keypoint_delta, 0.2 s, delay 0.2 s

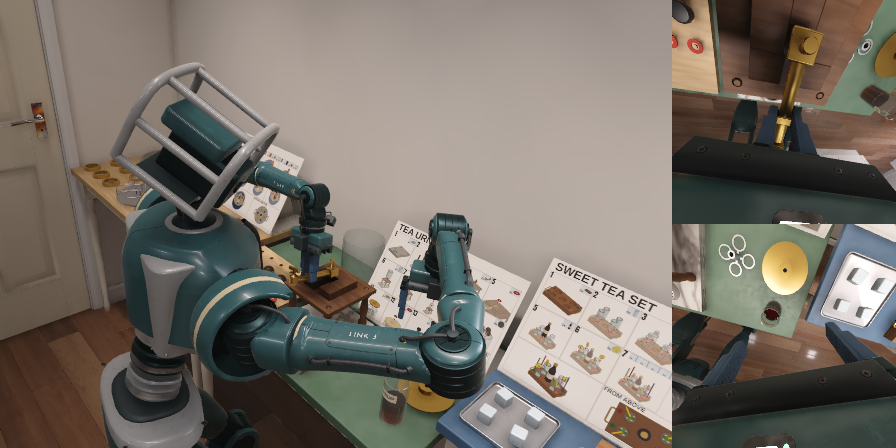R 242 622 819, 0 100 1, 96 0 -29, 110. L -19 697 1068, -1 98 -22, 68 -15 -71, 19. Base. Camera 907, 3 45 89, 100 -7 0

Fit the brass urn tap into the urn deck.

R500500500 L499510501488502514514496486
